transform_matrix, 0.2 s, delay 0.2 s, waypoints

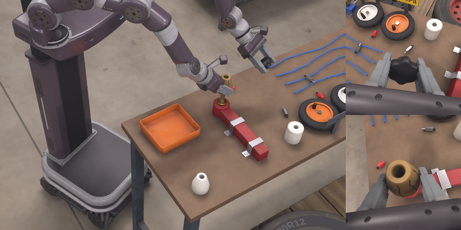R 559 135 144, 33 63 -70, 89 -46 0, 57. L 648 280 189, 72 11 -68, -6 -97 -22, 45. Base. Camera 1111 -1077 1461, -35 56 -75, 82 57 5
right matrix: 0.321 0.889 0.326 0.559 0.622 -0.458 0.635 0.135 0.714 -0.001 -0.700 0.144; gripper: 0.057
left matrix: 0.691 -0.056 0.720 0.648 -0.194 -0.975 0.110 0.280 0.696 -0.216 -0.685 0.189; gripper: 0.045
base: 0.000 0.000 0.000

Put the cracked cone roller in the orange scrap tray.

right matrix: 0.319 0.888 0.332 0.563 0.612 -0.460 0.643 0.139 0.723 -0.002 -0.690 0.182; gripper: 0.047
left matrix: 0.700 -0.061 0.711 0.649 -0.193 -0.975 0.106 0.281 0.687 -0.212 -0.695 0.189; gripper: 0.035
